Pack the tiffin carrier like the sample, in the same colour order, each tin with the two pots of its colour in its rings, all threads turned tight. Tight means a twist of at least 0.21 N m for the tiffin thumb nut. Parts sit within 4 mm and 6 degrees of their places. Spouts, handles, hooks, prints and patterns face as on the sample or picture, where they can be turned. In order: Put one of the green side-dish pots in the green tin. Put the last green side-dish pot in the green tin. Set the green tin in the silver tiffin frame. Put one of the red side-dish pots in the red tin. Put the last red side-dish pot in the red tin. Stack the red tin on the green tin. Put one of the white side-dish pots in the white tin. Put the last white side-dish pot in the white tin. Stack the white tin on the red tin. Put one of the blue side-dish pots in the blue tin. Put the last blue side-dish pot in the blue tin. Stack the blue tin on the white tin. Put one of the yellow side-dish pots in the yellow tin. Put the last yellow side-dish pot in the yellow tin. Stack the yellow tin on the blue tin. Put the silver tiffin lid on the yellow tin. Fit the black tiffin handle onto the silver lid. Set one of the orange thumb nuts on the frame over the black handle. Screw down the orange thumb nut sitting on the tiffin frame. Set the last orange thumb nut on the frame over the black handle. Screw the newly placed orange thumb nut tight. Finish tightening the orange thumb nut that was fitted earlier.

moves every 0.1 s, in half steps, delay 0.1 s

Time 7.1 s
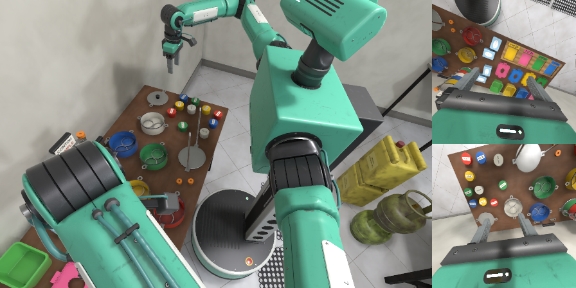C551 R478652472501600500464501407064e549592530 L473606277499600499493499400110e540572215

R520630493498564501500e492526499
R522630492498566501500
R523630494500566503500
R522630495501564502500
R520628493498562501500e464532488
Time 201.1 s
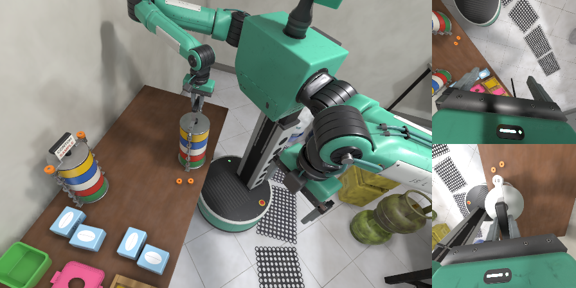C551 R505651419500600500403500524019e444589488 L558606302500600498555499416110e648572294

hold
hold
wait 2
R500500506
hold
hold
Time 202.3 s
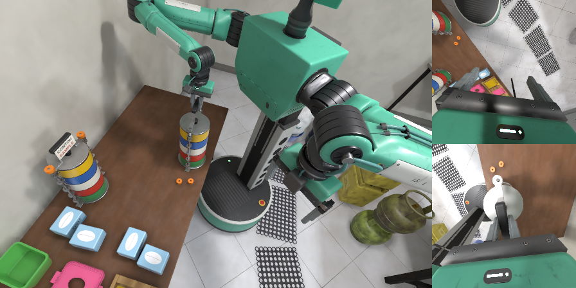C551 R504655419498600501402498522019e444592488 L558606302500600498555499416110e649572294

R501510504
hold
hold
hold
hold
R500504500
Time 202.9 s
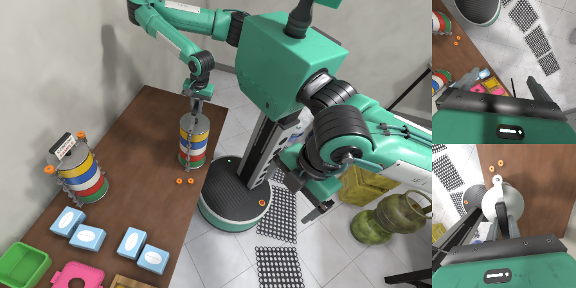C551 R504656419498600500402498522019e444593488 L558606302500600498555499416110e649572294

R502512499498502501500
R503518500
R501524502
R501528504
R502530509
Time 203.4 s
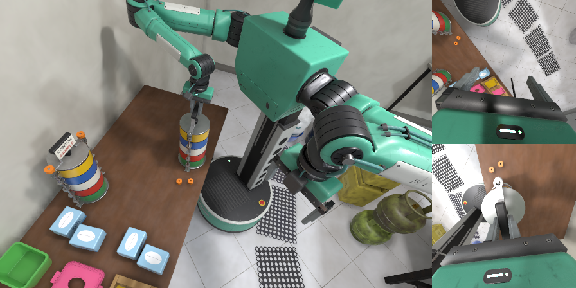C551 R504659417498600500403498522020e444595486 L558606302500600498555499416110e649572294

R500526513
hold
hold
hold
hold
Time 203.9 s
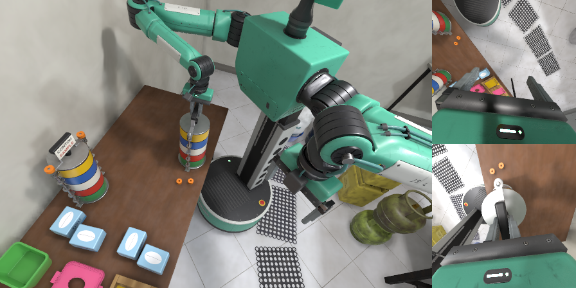C551 R504660418497600499403498522020e444596487 L558606302500600498555499416110e648572294

hold
R501508510500500500500
R500498506497500500500
R500490506494502500500
R501482507491502502500
R504476507491502502500
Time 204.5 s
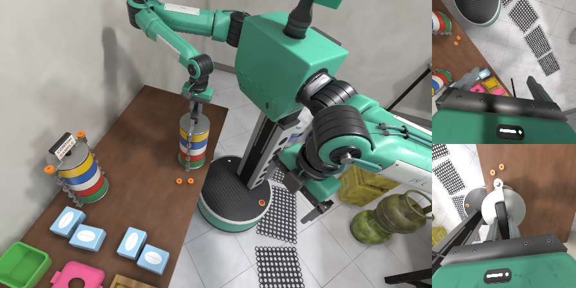C551 R504659418498600495403499523020e444596490 L557606303500600498555499416110e648572294

R504476507491504502500
R502480506491504502500
R502484506493502501500
R501488504494500500500e500492516
R501492504e501492510
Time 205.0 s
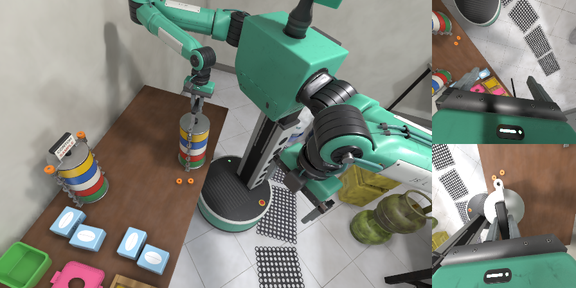C551 R504654419497599488403500525019e444593494 L558606302500600498555499416110e649572294

R503496503497500500500
hold
R501498502
R500498503
hold
R500500503 L501494504
Re499496498 L501486504e497484500
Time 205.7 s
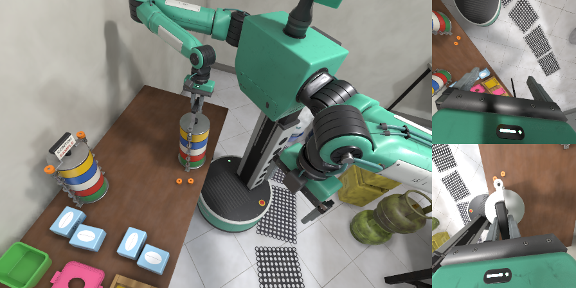C551 R504654419497599487403500525019e444593494 L558606302500600498555499416110e649572294

Re499492498 L501478504e497474500
Re499490498 L501472504e497468500
Re499492498 L503466503e497466500
Re499490498 L500460503e497460500
Re500488497 L500458503e496456498
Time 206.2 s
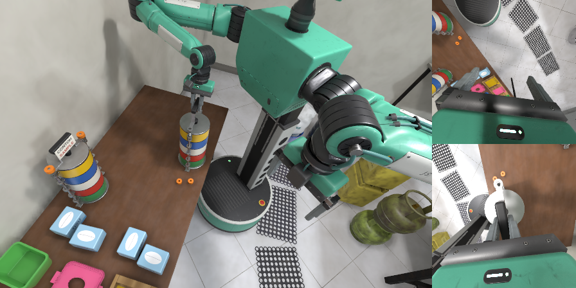C551 R504654419497599487403500525019e444590494 L558599302500600498555499416110e649564294

Re500488497 L501458504e497456500
Re502486499 L503460503e497458500
Re502488499 L503464503e497462500
Re502488499 L501466504e496464498
L501472504e497470500
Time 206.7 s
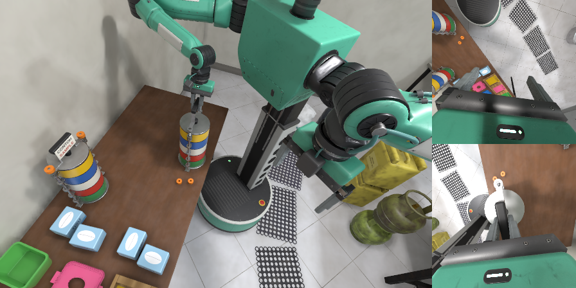C551 R504654419497599487403500525019e444587493 L558589302500600498555499416110e649554294

L500480503e497478500
R501498504
hold
hold
L503496503
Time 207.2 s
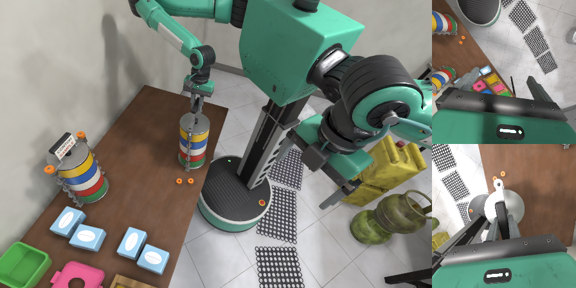C551 R504654419497599487403500525019e444586493 L557586302500600498555499416110e649552294

hold
hold
R501504502
R503514500500500503500
R503516500
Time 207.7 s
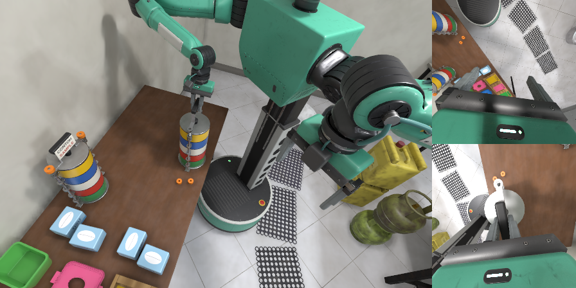C551 R505656419496599487403499525019e444587493 L558586302500600498555499416110e649552294

R501508502500498503500
hold
hold
hold
R501506502
R501516502
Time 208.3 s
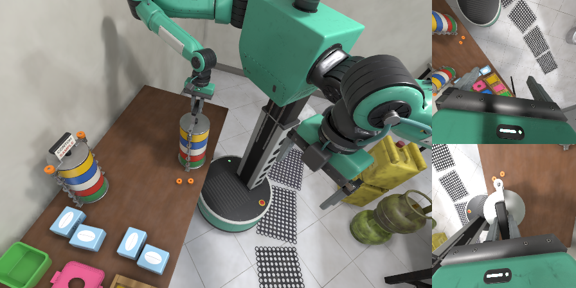C551 R505657418495599487403498524019e444588492 L558586302500600498555499416110e649552294

R503522503
R501522504
R500520503
R500518503
R501510502500500500500
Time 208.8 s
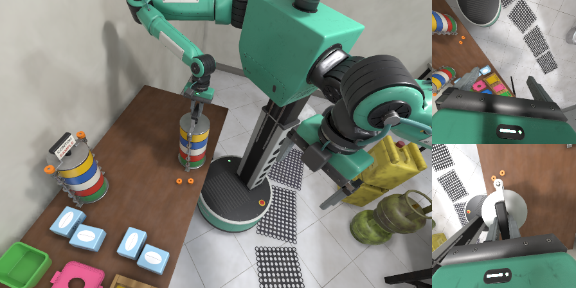C551 R505663418495599487403498524020e445592492 L558586302500600498555499416110e649552294

hold
hold
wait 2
R501502504502500499531 L493518516500502500460e489506493
R503498503 L485542528500506500460e483512489
R503476503 L475568542498512501460e474516485
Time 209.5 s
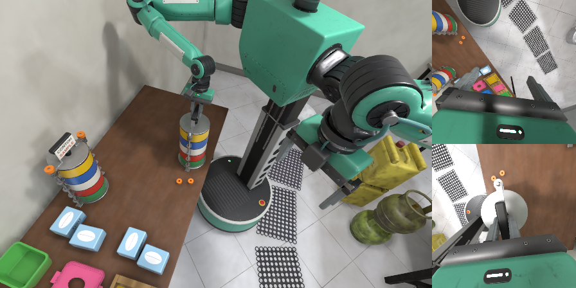C551 R505663418495599488403498524041e445592492 L556591305500600498553499415087e647553293

R500448503 L470584551498516501477e466512484
R494416505 L466598559500520503500e457504486
R485398507e497428521 L462606563500524503500e443508482
R462394514500504500500e503424547 L461608566500526503500e431512480
R434404518502508499500e509434573 L460610567500528503500e421506480
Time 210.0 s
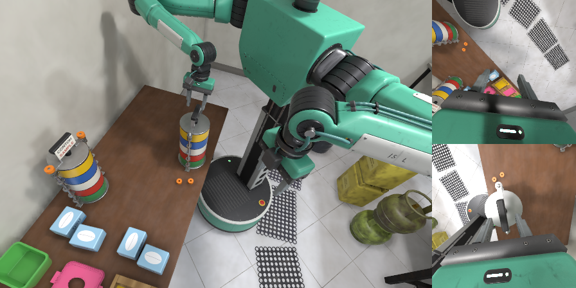C551 R502645419495599488403498524050e444578496 L547614317499600498538498408064e635556288

R404428526504516499500 L459610566500530503500e411502484
R384452529507522496500 L459610566500532503500e402504486
R371476533509526495500 L459610566501534504500e393514491
R365492532509528495500 L459610566501534504500e387528493
R368502532507530496500 L459612563501536504500e391558495
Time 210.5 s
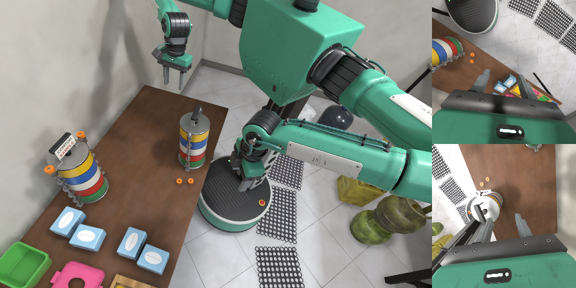C551 R474631425497600494409500541050e449571518 L537643334496600499511499401064e609559285

R374504530507528496500 L460612562501536504500e393568500
R391504526506522498500 L462612563501536504500
R411500522504514499500 L462610563501536504500
R438500516503510500500 L460612562501534504500
R459500511 L460612562500534503500e396570535
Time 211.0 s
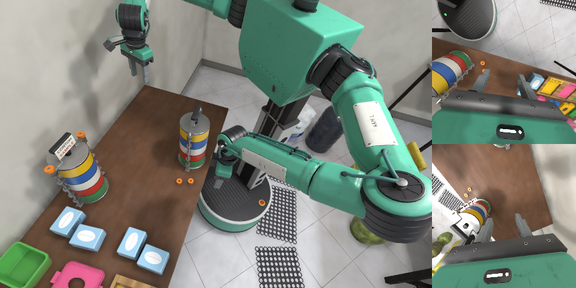C551 R444632432500600500419500559050e451573525 L524676352494600502476500403064e581577288

R481500505500502500500 L460612562500532503500e400570542
R496498501 L460612562501532504500e409576550
L462612561501530504500e420580554
L464610559500528503500e440598556
L464608556500524503500e457604554
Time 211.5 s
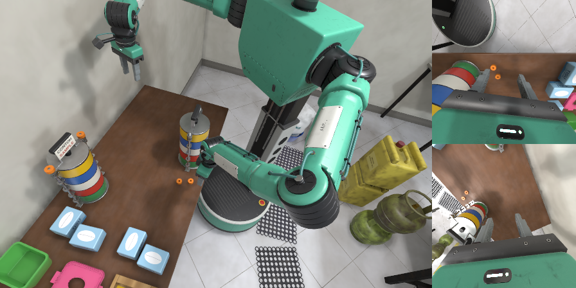C551 R441633433500600500420500559050e451573525 L515703367493600504452500412064e558598301

L466600552500520503500
L472584544500516503500
L475566536501512502500
L483552527501508502500
L488538520501506502500
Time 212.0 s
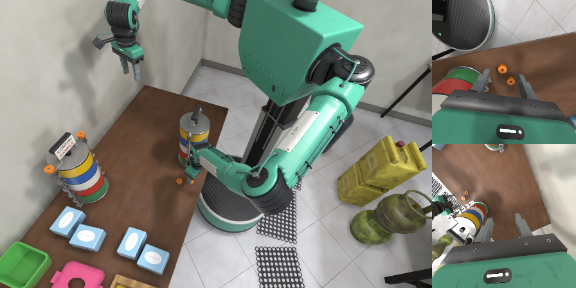C551 R441632433500600500420500559050e451573525 L506727380493600506439500421064e550616314

L495520509
L500506503
hold
L502498499
hold
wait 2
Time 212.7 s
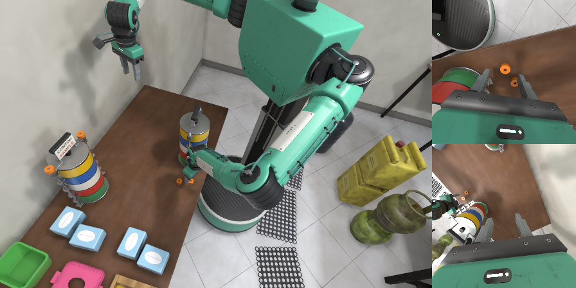C551 R441632433500600500420500559050e451573525 L505730382492599507437500422064e549618315

hold
R506498498 L506496498
R506496495
hold
hold
hold
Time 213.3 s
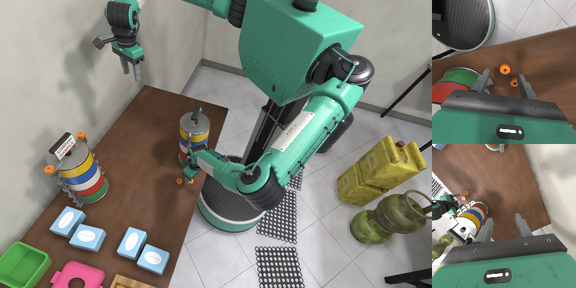C551 R441632432500600500420500559050e451573524 L505729381492599507437500422064e550618315

L498516501498500501478
L496534501
L497544500499502498500
L497542500
L500532500e512534514
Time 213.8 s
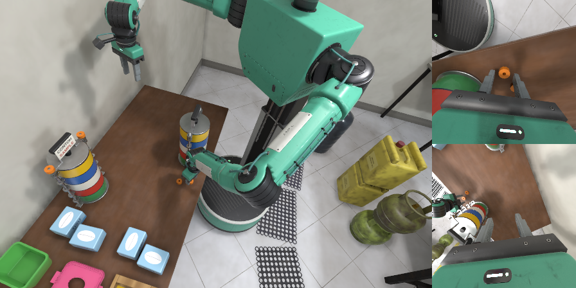C551 R441632432500600500420500559050e451573524 L504738382493600506437500422042e549623319

L503522500e518532506
L504510499
hold
R503498500
hold
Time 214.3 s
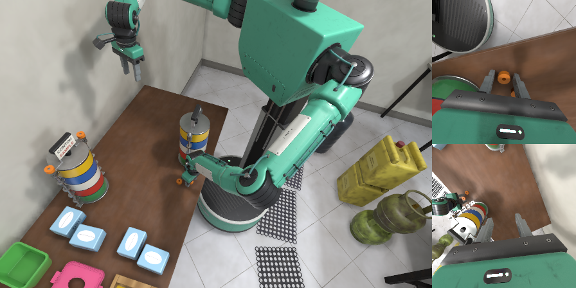C551 R441632432500600500420500559050e451573524 L504741382493600506437500422042e551627320

L502500499498500501492
hold
L503498500500500500492
hold
L503498500500500500492
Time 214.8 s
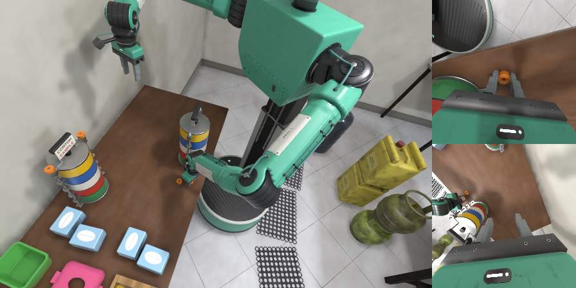C551 R441632432500600500420500559050e451573525 L504741382493600505437500422026e551627320

hold
L503494500
L502474499
L502450499
L499418496501498502500
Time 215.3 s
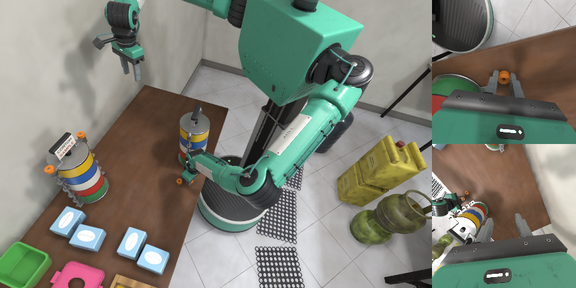C551 R441632432500600500420500559050e451573525 L504736382492600505437499422025e551625318

L498394494e499436462
L497378490500496500500e498424460
L495374488500494500500e500424463
L497372487502492499500e506424464
L496370485502492499500e507418465
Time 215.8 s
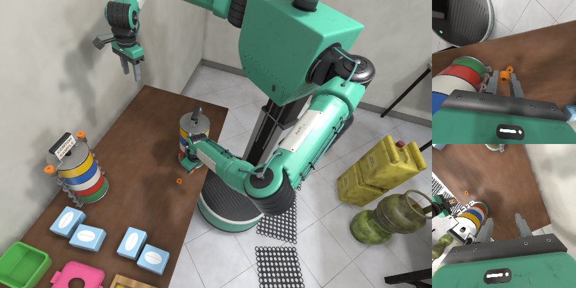C551 R441632432500600500420500559050e451573525 L503705379492599505440499420025e553606307

L495372491500492500500e505420472
L493372498500490500500e503428482
L495374512500490500500e498430488
L495378528500492500500e486434502
L494390552500494500500e469444519
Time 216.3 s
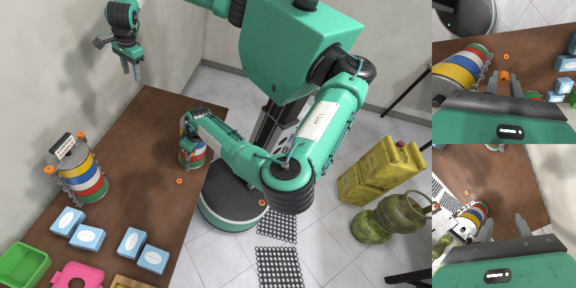C551 R441632432500600500420500559050e451573525 L501669382491599505447499415025e552586303

L491404570502494499500e454456536
R503498500 L492426577502494499500
L495450572
L497478552
L500500531
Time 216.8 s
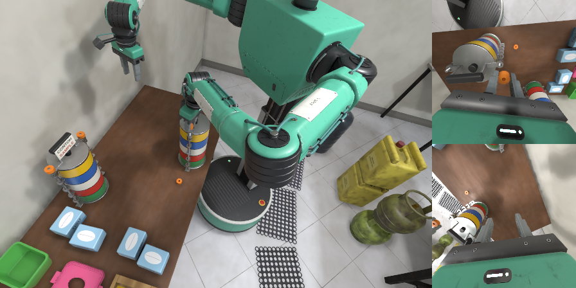C551 R441632432500600500420500559050e451572524 L499655398492600505450500413025e541579312

L503506513
L503502503
hold
hold
hold
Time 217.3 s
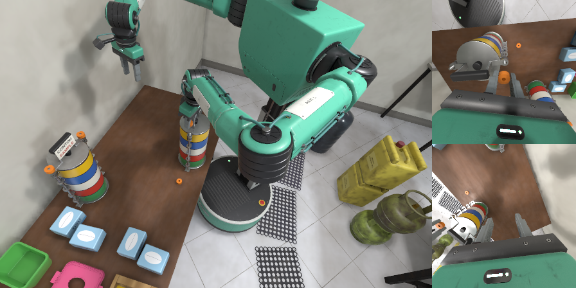C551 R441632432500600500420500559050e451572524 L499656400492599505450500413025e540580314

hold
hold
L506522498
L510544497
L509548498
L506538498e497518505
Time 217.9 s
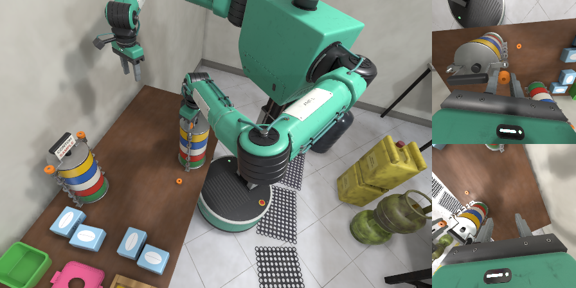C551 R441632432500600500420500559050e451572524 L499664400492599505450500413025e540585314

L504526499
L503518500
L503508500
hold
hold
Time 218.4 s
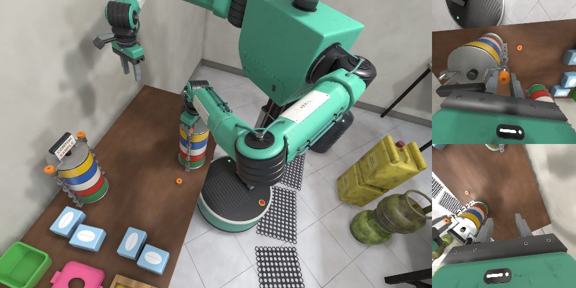C551 R442632432500600500420500559050e451573524 L500667399491599505450500413025e539586314

L503502500500500500500
L503496500
hold
L504496499
L506498498
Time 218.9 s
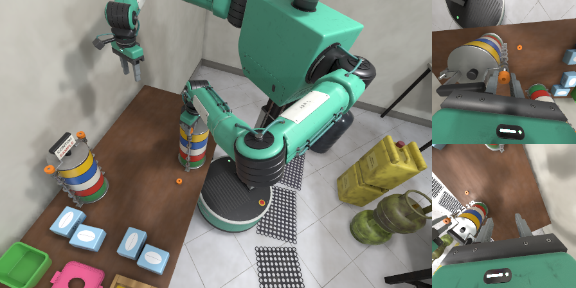C551 R441632432500600500420500559050e451573524 L499667400491599505450500413025e539585314

L504502499
L504504499
L503506500
hold
hold
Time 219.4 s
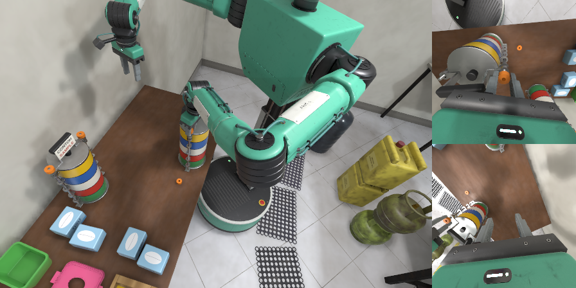C551 R441632432500600500420500559050e451573524 L500668399491599505450500413025e539586314

hold
L503502500
L503508500
L503510500
L503506500
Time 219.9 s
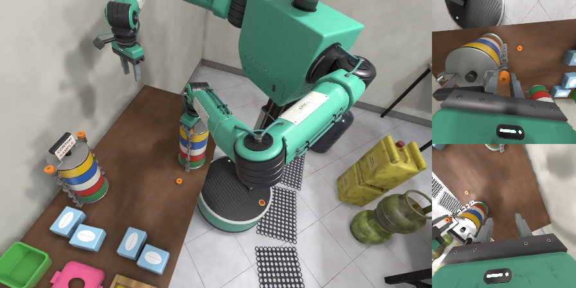C551 R441632432500600500420500559050e451573525 L500670399491600505450500413025e539587314

L503502500
hold
hold
L503498500495492491510
L503498500490480482508
L501498502493450485500
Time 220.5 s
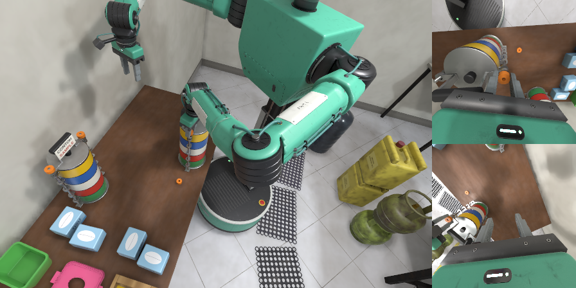C551 R441632432500600500420500559050e451573525 L500670399499600500460500409033e537587317

L501498502498422494500e497512505
L504498499500406500500
L506498498500404500500
L506500498500404500500e508520494
L502498499500404500500
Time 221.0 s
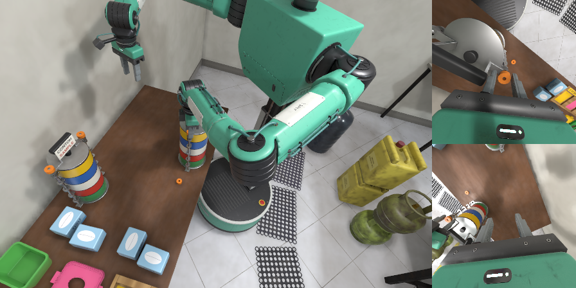C551 R442632432500600500420500559050e451573524 L500669399500600500533500406033e538592317

L503498500498404501500
L503500500498404501500e506520498
L504500499500404503500
L503498497501404502500
L504498499500404500500e507520496
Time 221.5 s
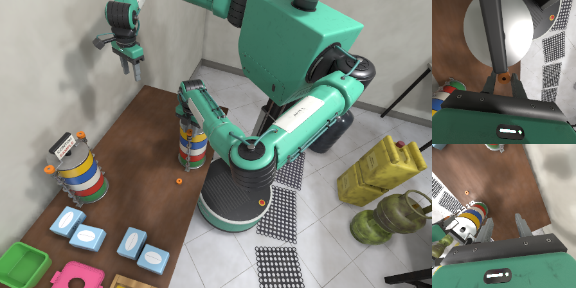C551 R441632432500600500420500559050e451573524 L500669400500600500594500465033e540597316

L502500499500410500500
L501498502500442500500
L503498500
hold
hold
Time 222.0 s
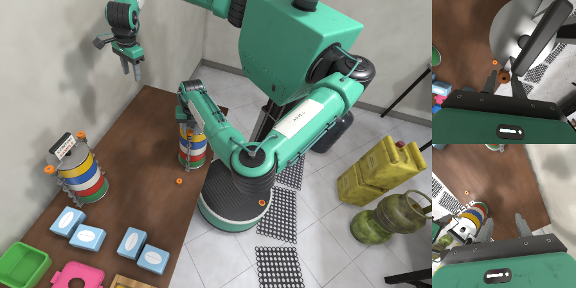C551 R441632432500600500420500559050e451573525 L500670400500600500600500507033e540600316

hold
hold
L503498500500500500492
hold
L503498500500500500492
hold
